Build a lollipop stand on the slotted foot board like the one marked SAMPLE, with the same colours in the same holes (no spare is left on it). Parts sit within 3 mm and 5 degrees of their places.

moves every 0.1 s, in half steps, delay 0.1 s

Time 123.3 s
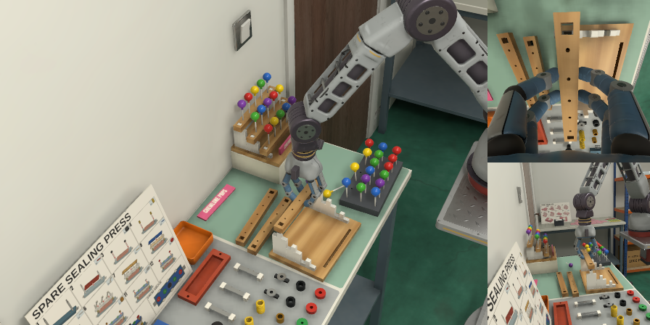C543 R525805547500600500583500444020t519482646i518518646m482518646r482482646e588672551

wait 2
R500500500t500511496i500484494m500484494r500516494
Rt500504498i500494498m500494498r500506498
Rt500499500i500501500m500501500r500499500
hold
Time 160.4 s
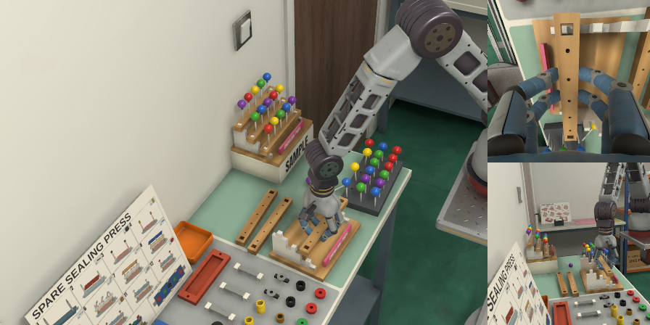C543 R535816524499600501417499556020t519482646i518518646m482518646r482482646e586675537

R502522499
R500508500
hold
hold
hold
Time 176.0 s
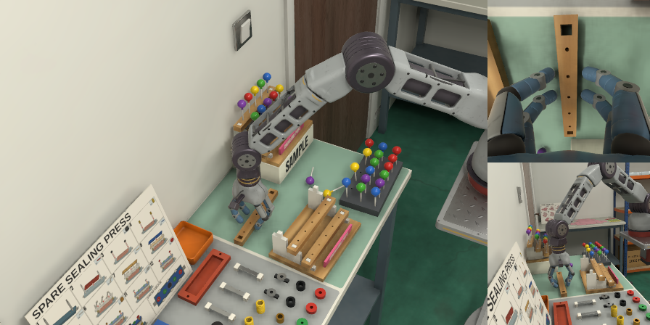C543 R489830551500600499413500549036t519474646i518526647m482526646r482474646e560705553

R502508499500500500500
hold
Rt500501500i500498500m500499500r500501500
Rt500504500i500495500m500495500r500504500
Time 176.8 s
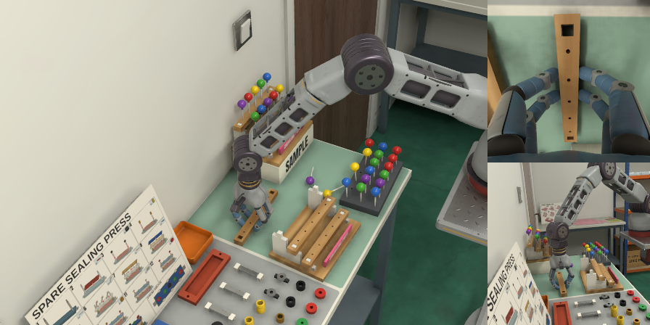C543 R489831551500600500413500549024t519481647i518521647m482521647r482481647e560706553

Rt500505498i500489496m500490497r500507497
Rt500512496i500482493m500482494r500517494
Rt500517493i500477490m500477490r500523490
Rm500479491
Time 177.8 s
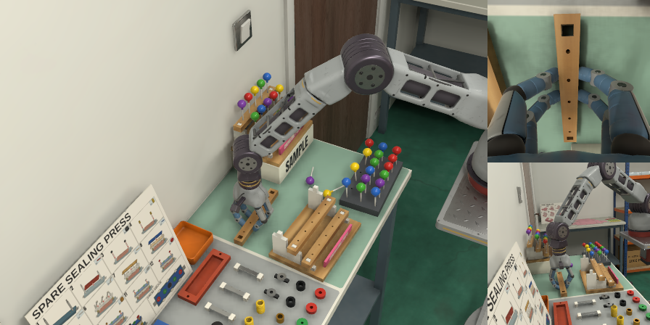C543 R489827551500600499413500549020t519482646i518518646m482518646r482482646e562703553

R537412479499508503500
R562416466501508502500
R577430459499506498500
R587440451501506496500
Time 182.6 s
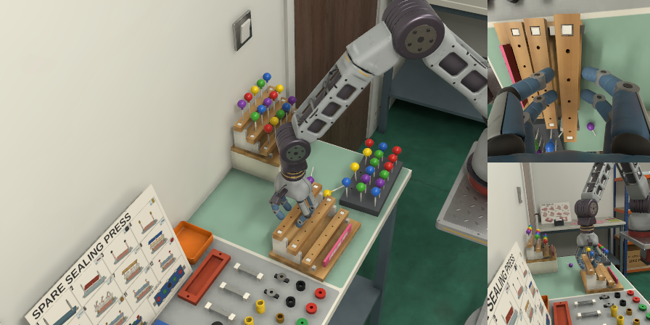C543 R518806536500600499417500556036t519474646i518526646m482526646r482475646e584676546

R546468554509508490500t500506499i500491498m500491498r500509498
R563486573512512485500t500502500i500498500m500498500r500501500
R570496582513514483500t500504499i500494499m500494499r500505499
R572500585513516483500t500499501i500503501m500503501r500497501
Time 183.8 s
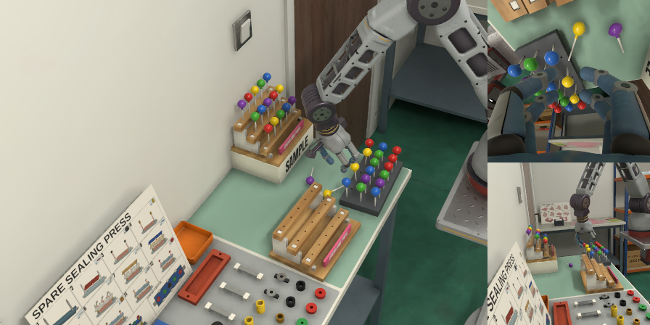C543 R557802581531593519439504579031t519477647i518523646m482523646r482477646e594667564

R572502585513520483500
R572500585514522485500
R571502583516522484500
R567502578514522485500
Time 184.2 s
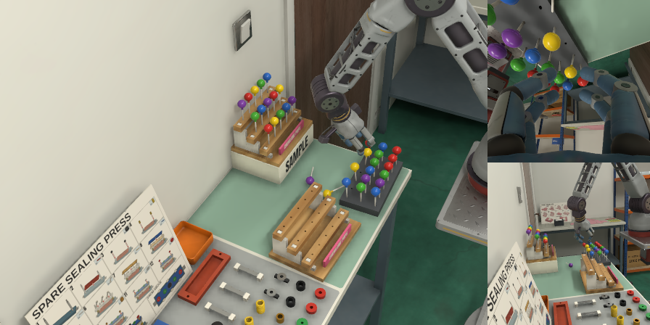C543 R571802598544587521452503588031t519477647i518523646m482523646r482477646e595668573

R558506569513518487500
R537516546508512493500
R518528521505506496500
R504522505
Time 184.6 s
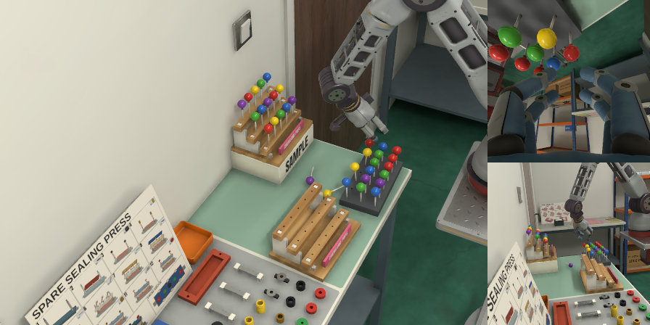C543 R582804610552582522462500593031t519477647i518523646m482523646r482477646e593671579

R500510500
hold
R500500500
hold
R498508501
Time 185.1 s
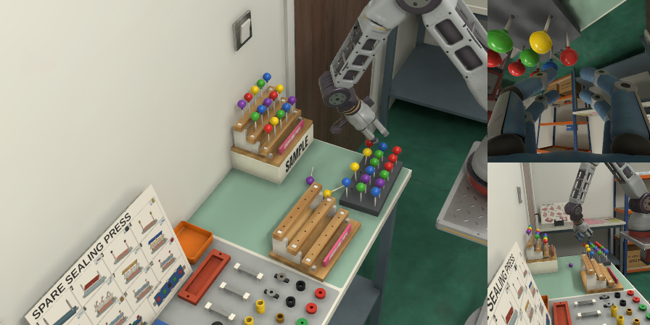C543 R582806610553582522463499593031t519477647i518523646m482523646r482477646e592672580

R496520501
R496530501499500498500
R498528501
R498522501
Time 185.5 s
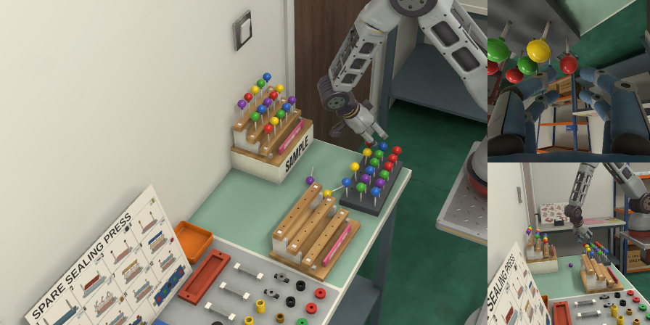C543 R581810610554581522463500593031t519477647i518523646m482523646r482477646e589675581

R500510500
hold
hold
Rt500504500i500497500m500497500r500503500
Rt500505500i500496500m500496500r500504500
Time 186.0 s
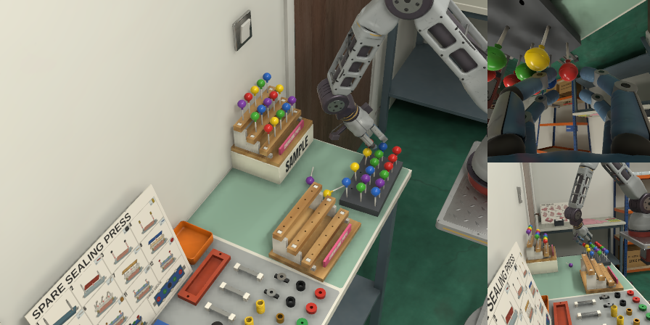C543 R581812611554582522463500593031t519477647i518523646m482523646r482477646e588676581

Rt500505500i500496500m500496500r500504500
Rt500505500i500496500m500495500r500504500
Rt500501500i500500501m500496500r500504500
Rm500496500r500504500
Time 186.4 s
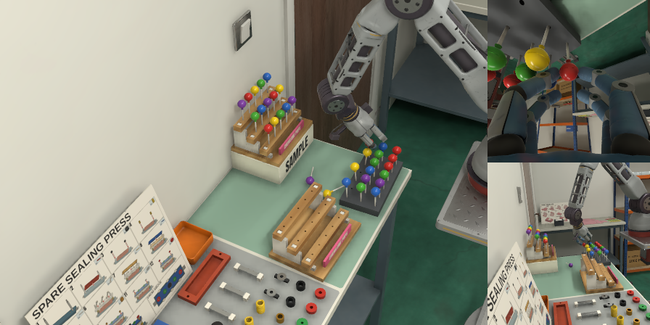C543 R581812610553582522463500593023t519482647i518520647m482518646r482482646e588676581

Ri500500499m500495500r500504500
Rr500504500
Rm500495500r500504500
Rm500495500r500504500
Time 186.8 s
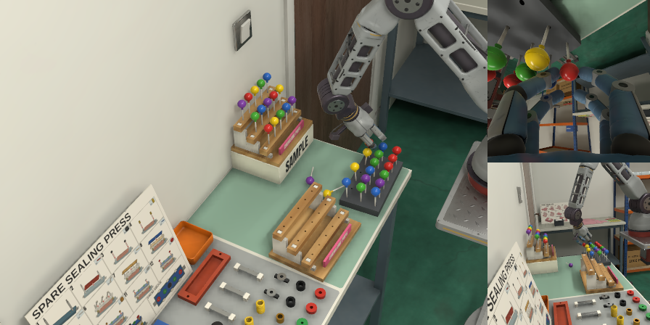C543 R581812610553582522463500593024t519481647i518521646m482513646r482487646e588676581

Rm500495500r500504500
Ri500501500m500495500r500505500
Rm500495500r500505500
Rm500495500r500505500
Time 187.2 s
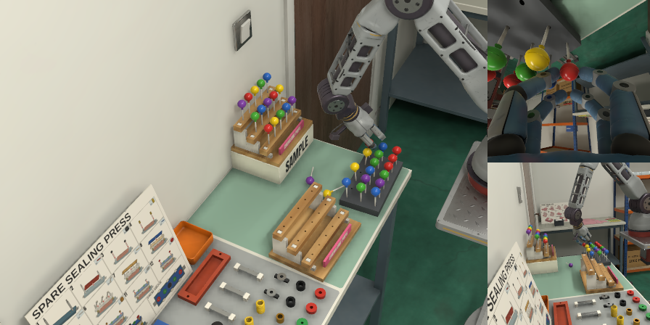C543 R581812610554582522463500593024t519482647i518522646m482508647r482491646e588676581

Rt500503499i500498500m500498499r500502499
Rt500507498i500491498m500493496r500507496
Rt500502500i500499500m500498500r500502500
Rt500502499i500497499m500496499r500503499
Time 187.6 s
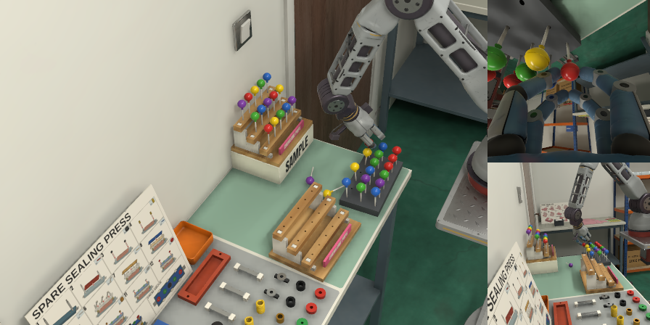C543 R581812610554582522463500593021t519484646i518521646m482506646r482493646e588676581

Rt500505498i500492498m500491497r500509497
Rt500510496i500486495m500485492r500515493
Ri500485495m500485492r500515492
Rt500510496m500485492r500515492
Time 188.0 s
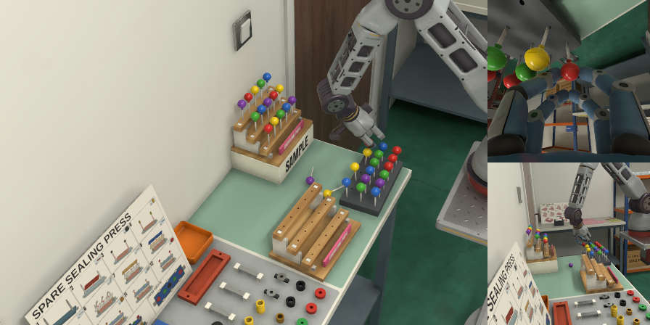C543 R581812610554582522463500593020t519484646i518520646m482505646r482494646e588676581

hold
Rr500515493
hold
R500496500
R499474498
R496448495501502502500
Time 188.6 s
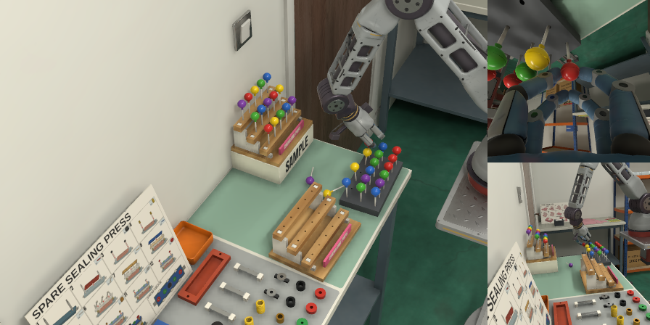C543 R581810610554582522463500593020t519484646i518520646m482505646r482494646e589675581

R493420486503504509500
R487404475507506514500
R486394465508506518500
R481398458508506518500
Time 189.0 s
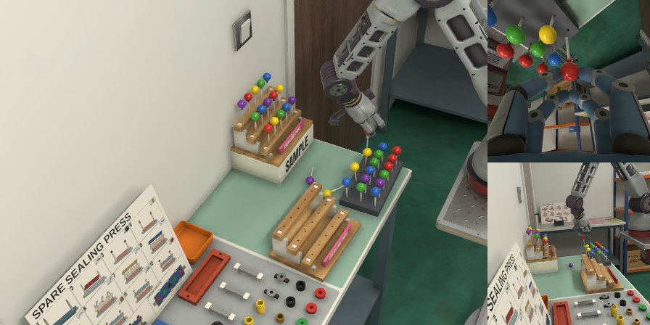C543 R578790605545586524466492594020t519484646i518520646m482505646r482494646e603663573

R475408445508502516500
R463426430505498513500
R456452416500494506500
R451474407498490501500
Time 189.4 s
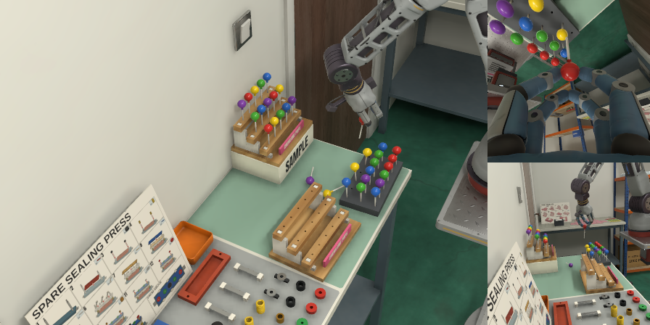C543 R572777593538588527466486593020t519484646i518520646m482505646r482494646e615656563

R448492399499488498500
R448498397499488498500
R448500399497490497500
R447502400497490499500
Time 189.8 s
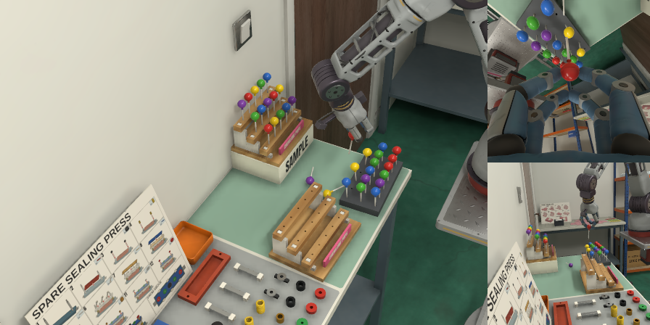C543 R562776573537588530458487590020t519484646i518520646m482505646r482494646e610658555

R448502399497492499500
R448502399496492501500
R447500400496494501500
R448500399496496501500
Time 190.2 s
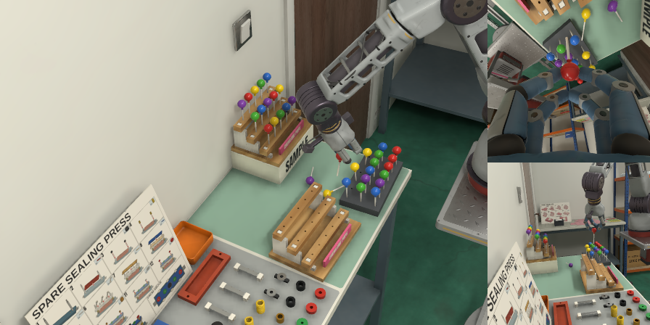C543 R551776553535588531453488588020t519484646i518520646m482505646r482494646e603662546

R447502400496496501500
R449502401494498502500
R449512401
R450526405497502497500
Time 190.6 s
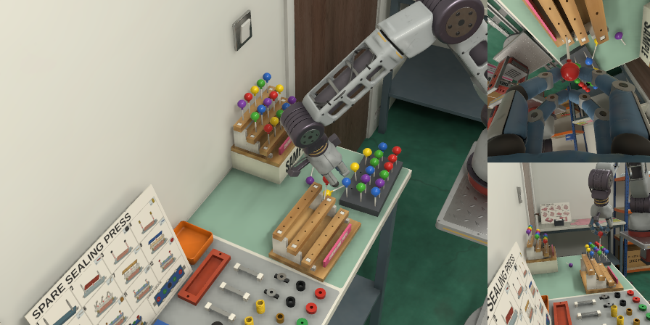C543 R541777533534589529452490587020t519484646i518520646m482505646r482494646e595668537

R455554418499504492500
R462574433500506487500
R471586447500508487500
R477582459500508487500
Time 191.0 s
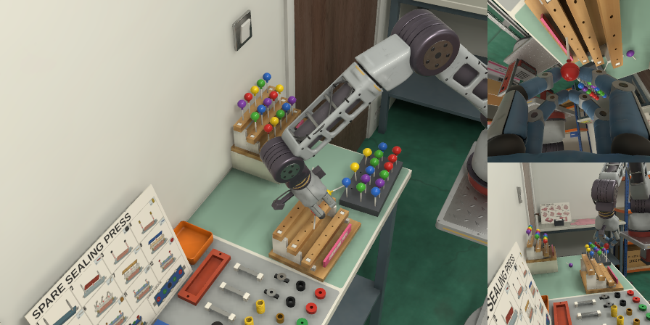C543 R533790518542586528455493589020t519484646i518520646m482505646r482494646e581683528

R485568475499506492500
R492550490
R499526498
R500510500500500500500
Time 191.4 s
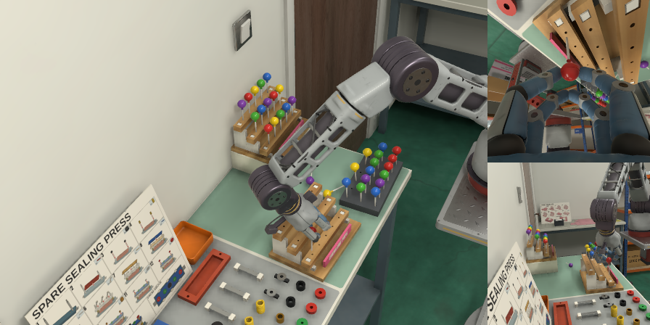C543 R532800515546585527457495590020t519484646i518520646m482505646r482494646e574691525

hold
hold
hold
R497504499
R495508498
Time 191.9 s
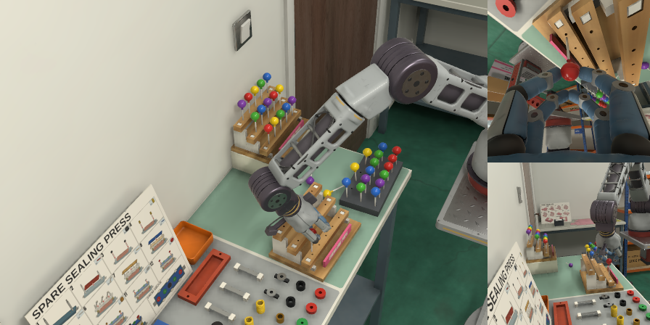C543 R531800515546585527457495590020t519484646i518520646m482505646r482494646e574692525

R497510499
R500506500
R503504501
hold
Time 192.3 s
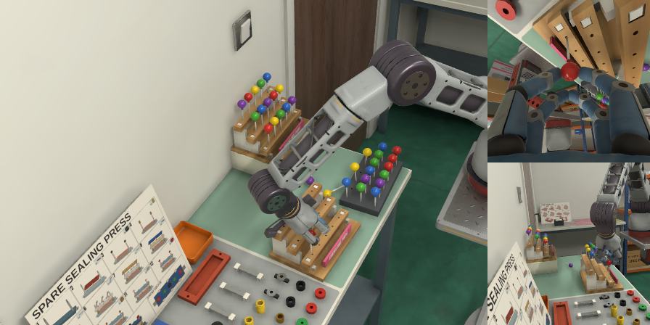C543 R531802515546585527457495590020t519484646i518520646m482505646r482494646e573693525

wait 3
R502502499
R503504501
R504506501
R503506501
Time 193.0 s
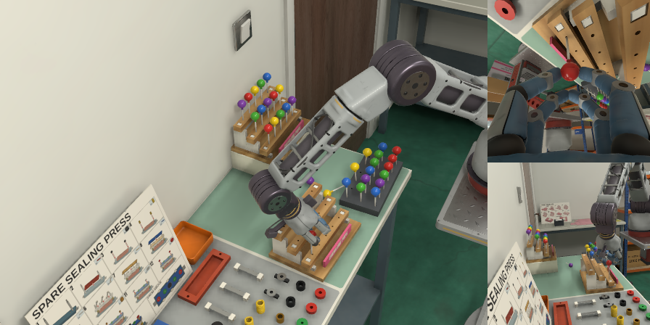C543 R532803515546585527457495590020t519484646i518520646m482505646r482494646e573693525

R502506499
R500506500
R500508500
R499508498503500501500t500505499i500492498m500492497r500508497
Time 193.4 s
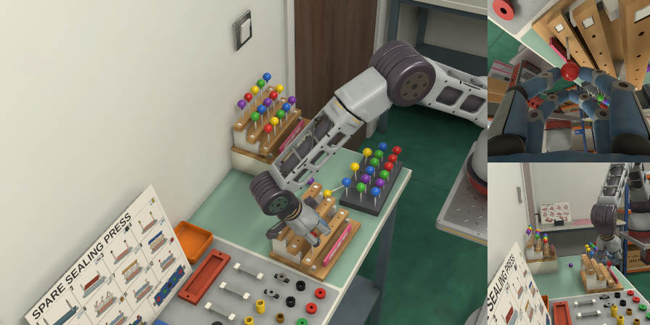C543 R532804515546585527457495590020t519484646i518520646m482505646r482494646e573693525

R500508494508500504500t500501500i500499500m500499500r500501500
R501506489512500504500t500499500i500501500m500501500r500499500
R501506489512500504500
R501506491511500502500t500499499i500501499m500501499r500499499
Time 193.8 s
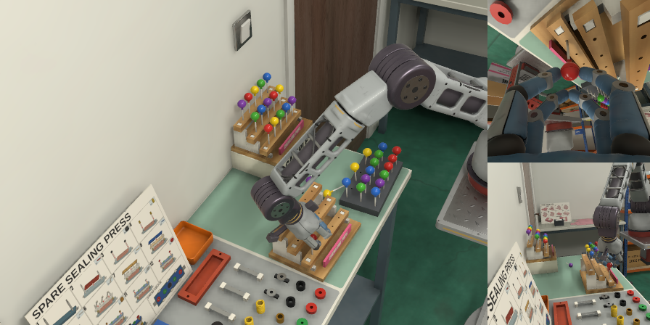C543 R532805513544584532457488589023t519483646i518522646m482507647r482492647e573695522

R502506495i500501500
R501504497504500501500t500495500i500505500m500505500r500495500
Rt500492500i500508500m500511500r500489500
Ri500506500m500514500r500486500
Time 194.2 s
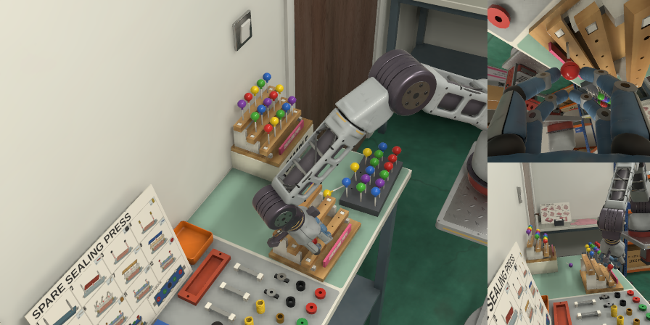C543 R532806513544583535457485589032t519478646i518526646m482511646r482488646e573696520

Rt500497500m500513500
Ri500500501r500493500
Rt500502500i500498500
R504486505
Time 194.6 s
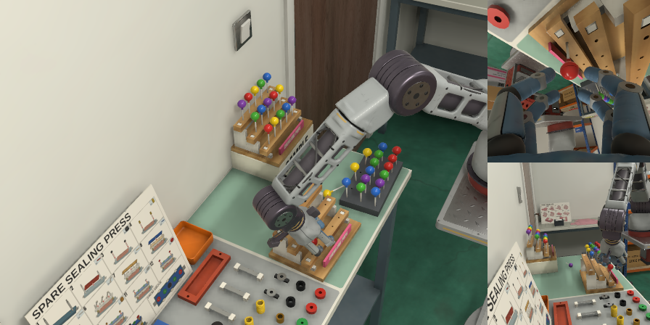C543 R532806513544583535457485589038t519475646i518529647m482523646r482477646e573696520

R509466514500498500500t500501501i500497500
R521464542499496498500i500497500
R534482573500496494500i500497500
R544498597499496492500i500497500
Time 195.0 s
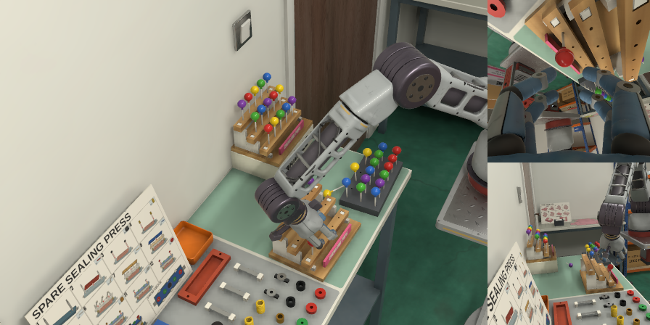C543 R535801518544583536455485588033t519476647i518526646m482524646r482476646e576689525

R548502602499494490500
R548500604497494492500
R548502604497496492500
R548500602496498493500
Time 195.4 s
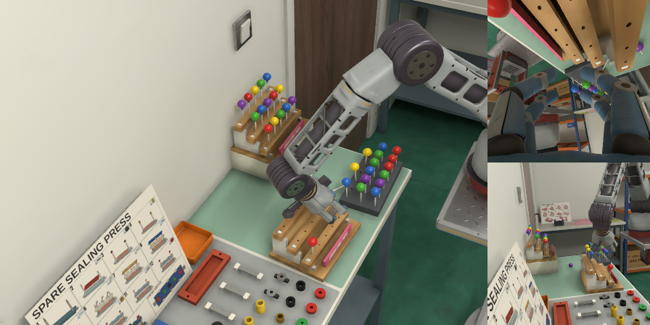C543 R546801541547580536451490587031t519476647i518523646m482524646r482476646e579682535

R548502602496500493500
R548500604496502495500
R548502604495502498500
R548502602493502498500
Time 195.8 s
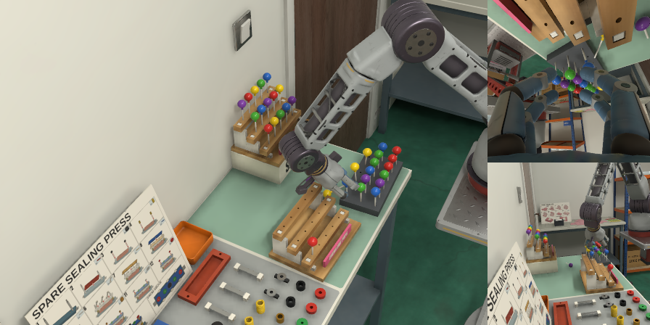C543 R554801559551580533452494587031t519476647i518523646m482524646r482476646e582677548

R548500602493504498500
R546500598494506500500
R544502591496506501500
R531512565496504501500
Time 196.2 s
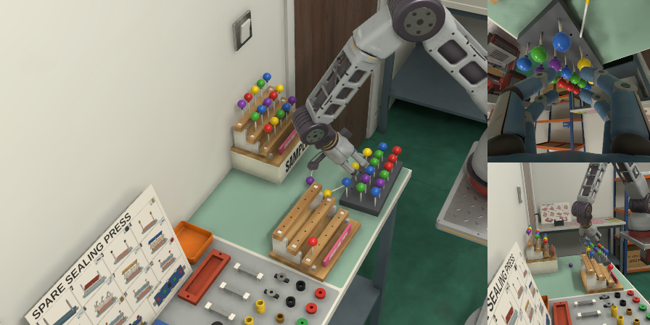C543 R564802579552581527455499589031t519476647i518523646m482524646r482476646e586673560

R516526535
R506526511
hold
R500502500
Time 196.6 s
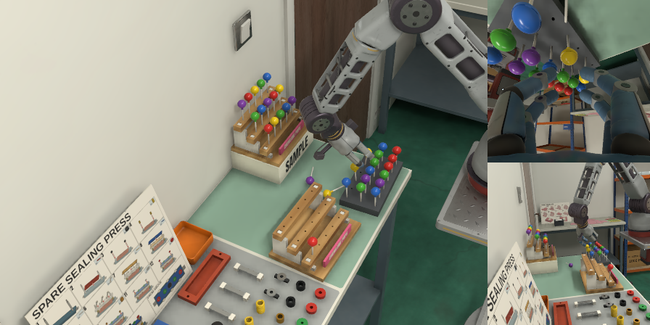C543 R567806585552582525456500590031t519476647i518523646m482524646r482476646e585675564

hold
hold
R499514503501502502500
R497526503
R497532503
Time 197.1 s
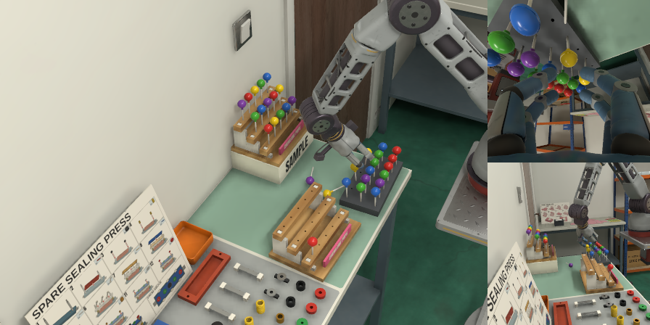C543 R567807586552582525456499590031t519476647i518523646m482524646r482476646e583676564

R498526501
R500516500
hold
hold
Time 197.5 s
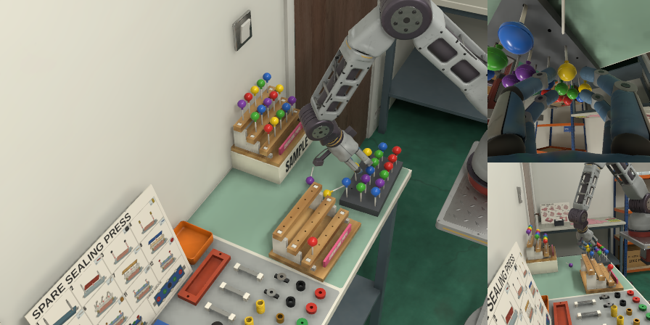C543 R567812586552582525457499590031t519476647i518523646m482524646r482476646e581678565

Rt500503500i500499500m500499500r500501500
Rt500506499i500495500m500495500r500504500
hold
Rt500505500i500495500m500495500r500504500
Rt500499500i500500501m500495500r500504500
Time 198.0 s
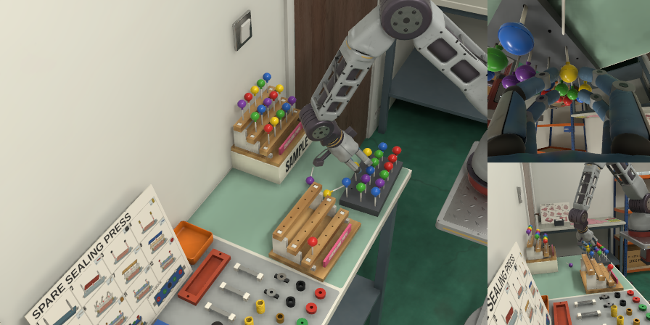C543 R567812586551582525457499590023t519481646i518520647m482520646r482480646e581678564

Rt500499500i500501500m500495500r500504500
Ri500500499m500495500r500504500
Rm500495500r500504500
Rm500495500r500504500
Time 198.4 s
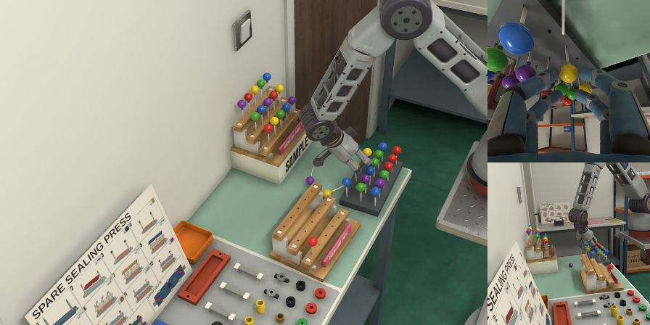C543 R567812586551582525457499590025t519480647i518521647m482514647r482484646e581678564

Rm500495500r500504500
Rm500495500r500504500
Rm500495500r500504500
Rm500495500r500504500
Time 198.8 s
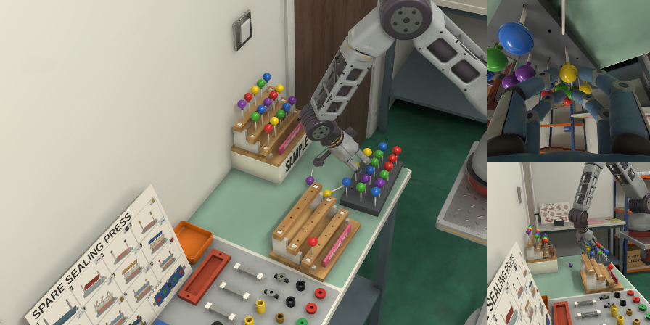C543 R567812586551582525457499590025t519480647i518521646m482509647r482488646e581678564

Rm500496500r500505500
Rr500505500
Rr500505500
Rt500504499i500495499m500493497r500505498
Rt500509498i500489497m500487494r500510495
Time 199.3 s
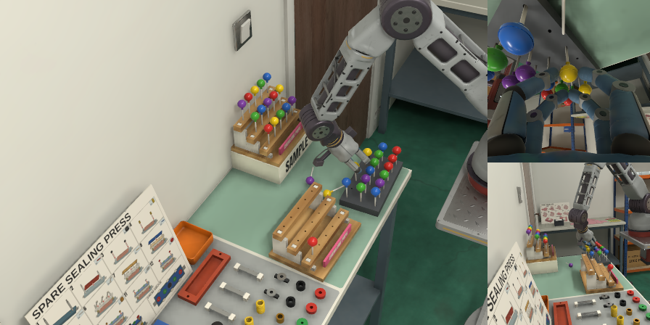C543 R567812586551582525457499590021t519482646i518519646m482505647r482493647e581678564

Rt500511496i500484495m500483491r500514492
hold
Rt500510496i500485495m500484492r500515493
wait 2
R499474498
R498444494501502504500
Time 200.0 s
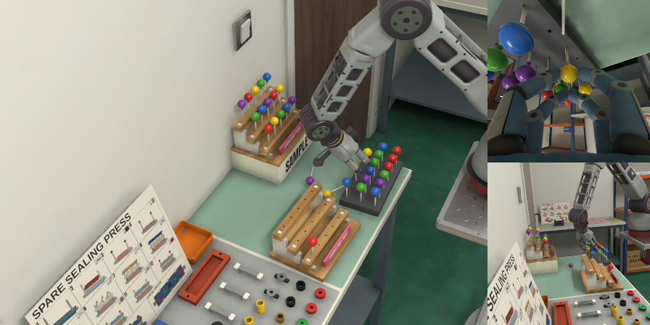C543 R567812586551582525457499590020t519483646i518519646m482504646r482493646e582677564

R492412482502504512500
R486404465502506518500
R475412441502504518500
R464434421503502514500
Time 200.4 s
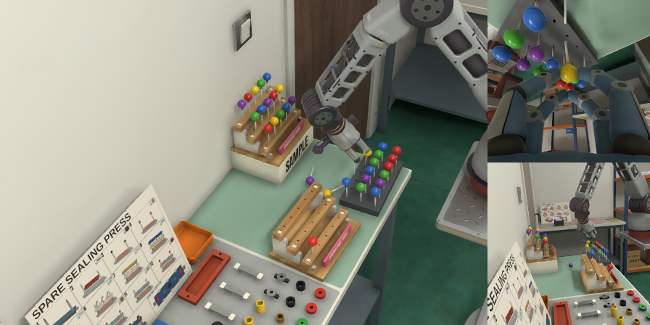C543 R564795581544586525459494591020t519483646i518519646m482504646r482493646e596665559

R454464404501498508500
R452484396499494504500
R450500392499492503500
R450500392498494505500
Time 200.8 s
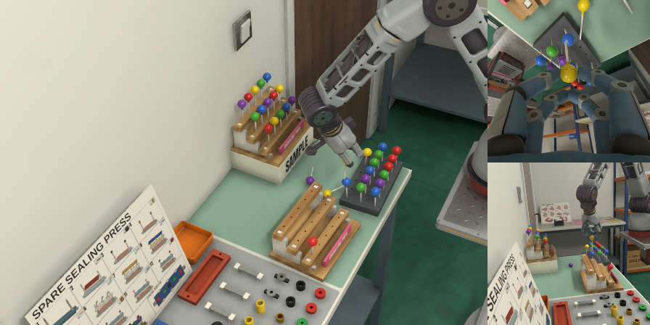C543 R555788562539588527457491590020t519483646i518519646m482504646r482493646e596666549

R450502392498496505500
R451500394496498506500
R451506394495498504500
R452512398495500504500
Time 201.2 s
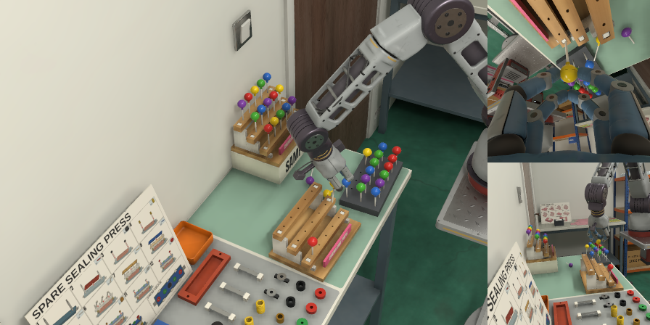C543 R545788541535590527455491589020t519483646i518519646m482504646r482493646e592670539

R457534411497502499500
R466552431499504496500
R477560459501504496500
R491548480499502498500
